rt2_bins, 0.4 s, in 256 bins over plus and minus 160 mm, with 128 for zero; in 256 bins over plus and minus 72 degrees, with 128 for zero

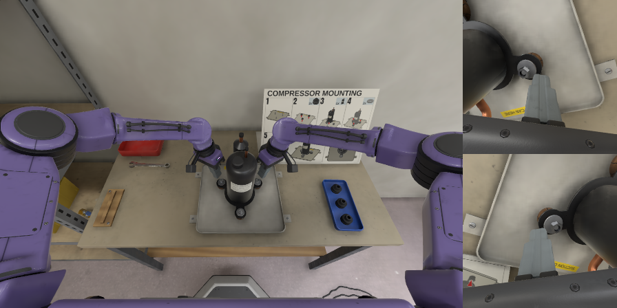R 512 -116 53, -12 23 -97, -60 76 25, 0. L 512 54 52, -12 -23 -97, 59 77 -26, 0. Base. Head 0 52. Camera 127 0 665, 61 0 -79, 0 -100 0

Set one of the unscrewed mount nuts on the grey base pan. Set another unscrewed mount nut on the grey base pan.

0 120 130 135 127 109 197 146 123 129 136 128 113 61 146 128 128 128 128 128
